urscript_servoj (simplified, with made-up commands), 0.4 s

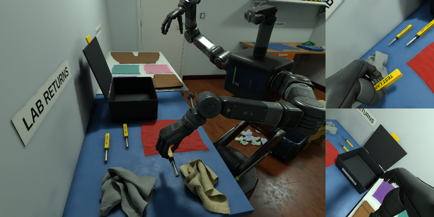R joints 163 71 -95 100 102 -109 30, 358 -395 426, 0 1 -100, 100 0 0, 96, tips 15 -12 123, 21 106 124, 4 106 125, -13 107 122, -28 104 102. L joints 104 35 -91 69 82 -58 19, 690 197 126, 0 1 -100, -95 30 0, 13, tips 15 -36 123, 21 -64 125, 4 -64 124, -13 -63 122, -28 -61 109. Torso joints 186. Base. Camera 932 563 577, -41 -74 -53, -89 46 5
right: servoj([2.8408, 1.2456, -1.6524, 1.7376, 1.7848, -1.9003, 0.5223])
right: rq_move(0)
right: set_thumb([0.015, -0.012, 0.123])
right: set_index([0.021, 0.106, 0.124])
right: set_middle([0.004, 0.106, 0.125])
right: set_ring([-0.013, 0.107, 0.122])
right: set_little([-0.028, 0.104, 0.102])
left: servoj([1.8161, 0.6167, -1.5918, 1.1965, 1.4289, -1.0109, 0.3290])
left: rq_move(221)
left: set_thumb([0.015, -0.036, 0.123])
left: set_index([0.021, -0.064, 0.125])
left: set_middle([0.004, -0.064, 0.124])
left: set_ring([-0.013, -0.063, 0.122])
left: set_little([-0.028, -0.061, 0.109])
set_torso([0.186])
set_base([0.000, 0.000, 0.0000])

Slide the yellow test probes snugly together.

right: servoj([2.8391, 1.2445, -1.6534, 1.7369, 1.7843, -1.8987, 0.5218])
left: servoj([1.8153, 0.6147, -1.5915, 1.1918, 1.4301, -1.0113, 0.3263])
left: rq_move(254)
left: set_thumb([0.015, -0.052, 0.117])
left: set_index([0.020, -0.053, 0.121])
left: set_middle([0.004, -0.060, 0.123])
left: set_ring([-0.013, -0.061, 0.121])
left: set_little([-0.028, -0.062, 0.109])
set_base([0.042, 0.079, -0.1382])
